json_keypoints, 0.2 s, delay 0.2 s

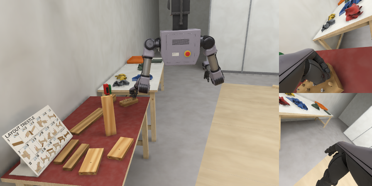R 498 -372 176, 0 0 -100, 100 0 0, 96, tips 15 -12 123, 26 105 124, 5 106 125, -16 106 122, -40 102 103. L 373 411 53, 1 9 -100, -75 -66 -6, 0, tips 15 -39 124, 21 -52 125, 5 -53 126, -12 -41 59, -27 -39 54. Base. Camera -1560 214 801, 94 7 -34, 5 -100 -6
{"right": {"points": [498.4, -372.3, 296.3, 440.4, -372.4, 176.3, 556.4, -372.3, 176.3], "thumb": [15.0, -12.1, 123.1], "index": [25.9, 105.4, 124.4], "middle": [5.0, 106.3, 125.3], "ring": [-16.1, 106.2, 121.7], "little": [-39.7, 102.0, 103.2]}, "left": {"points": [371.8, 401.0, 172.5, 365.3, 404.6, 52.4, 380.3, 417.8, 53.6], "thumb": [15.4, -38.7, 124.2], "index": [20.8, -51.6, 125.1], "middle": [5.0, -53.4, 125.8], "ring": [-11.6, -41.4, 59.1], "little": [-27.4, -38.9, 53.6]}, "base": [0.0, 0.0, 0.000]}

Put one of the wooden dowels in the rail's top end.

{"right": {"points": [447.2, -374.0, 281.7, 389.4, -369.8, 161.7, 505.0, -378.4, 161.7]}, "left": {"points": [373.5, 398.4, 225.9, 367.3, 401.9, 105.7, 382.3, 415.0, 107.0], "thumb": [15.4, -44.0, 122.6], "index": [20.8, -51.0, 123.9], "middle": [5.0, -47.5, 122.9], "ring": [-11.5, -42.1, 58.3], "little": [-27.4, -38.9, 52.8]}}
